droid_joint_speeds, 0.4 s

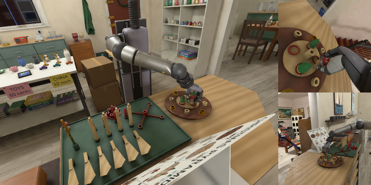R joints 94 3 70 58 -51 -46 -43, 545 162 68, -1 0 -100, 13 99 0, 18, tips 13 22 104, 18 53 105, 4 52 106, -11 46 102. Torso joints 747. Base. Camera 1015 -211 485, -82 17 -54, 25 97 -7

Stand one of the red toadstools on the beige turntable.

[-0.03, -0.09, -0.02, -0.07, 0.01, 0.03, 0.01, 0.95, 0.000, 0.000, 0.000, 0.000, 0.000, 0.000, 0.000, 0.000, 0.000, 0.000, 0.000, 0.000, 0.000, 0.000, 0.000, 0.000]
